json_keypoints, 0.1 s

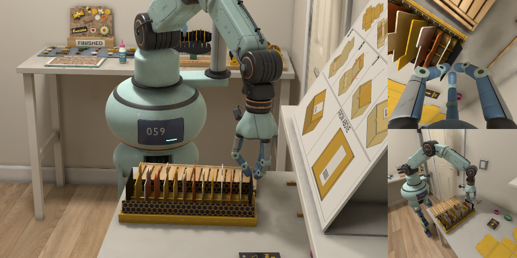R 603 163 106, 2 -3 -100, 21 98 -2, 10, tips 0 -13 146, 11 6 146, -11 7 147. Base. Camera 1928 -191 689, -93 15 -33, 15 99 1
{"arm": {"points": [601.1, 166.6, 226.1, 599.7, 148.5, 106.5, 606.2, 178.2, 105.8], "thumb": [0.0, -13.3, 146.2], "index": [11.4, 6.3, 146.0], "middle": [-11.5, 6.6, 146.5]}, "base": [0.0, 0.0, 0.000]}

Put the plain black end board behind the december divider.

{"arm": {"points": [600.4, 167.7, 271.1, 598.8, 149.2, 151.5, 605.5, 179.9, 150.8], "thumb": [0.0, -14.4, 146.2], "index": [11.1, 5.8, 145.9], "middle": [-11.7, 6.6, 146.5]}}
